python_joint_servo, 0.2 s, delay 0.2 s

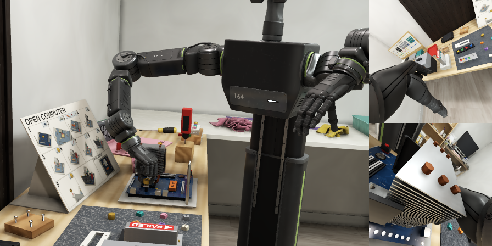R joints 72 71 -108 108 116 -49 -91, 346 -255 62, 0 1 -100, -28 96 0, 9, tips 13 24 105, 13 54 105, 5 37 62, -8 34 55, -18 34 50. L joints 132 74 -123 113 99 -56 6, 494 294 351, 0 0 -100, -87 50 0, 81, tips 13 10 103, 18 -89 104, 3 -90 105, -11 -90 102, -24 -88 86. Torso joints 748. Base. Camera 1341 517 513, -82 -53 -20, -55 83 6
right.servo_j([1.250, 1.244, -1.892, 1.885, 2.030, -0.857, -1.587])
right.gripper.move(0.009)
right.move_thumb(0.013, 0.024, 0.105)
right.move_index(0.013, 0.054, 0.105)
right.move_middle(0.005, 0.037, 0.062)
right.move_ring(-0.008, 0.034, 0.055)
right.move_little(-0.018, 0.034, 0.050)
left.servo_j([2.296, 1.298, -2.144, 1.965, 1.720, -0.977, 0.113])
left.gripper.move(0.081)
left.move_thumb(0.013, 0.010, 0.103)
left.move_index(0.018, -0.089, 0.104)
left.move_middle(0.003, -0.090, 0.105)
left.move_ring(-0.011, -0.090, 0.102)
left.move_little(-0.024, -0.088, 0.086)
torso.move(0.748)
base.move(0.000, 0.000, 0.000)

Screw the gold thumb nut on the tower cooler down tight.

right.servo_j([1.250, 1.245, -1.892, 1.886, 2.029, -0.856, -1.586])
right.gripper.move(0.013)
right.move_thumb(0.002, 0.023, 0.105)
right.move_index(0.024, 0.056, 0.105)
right.move_ring(-0.008, 0.033, 0.055)
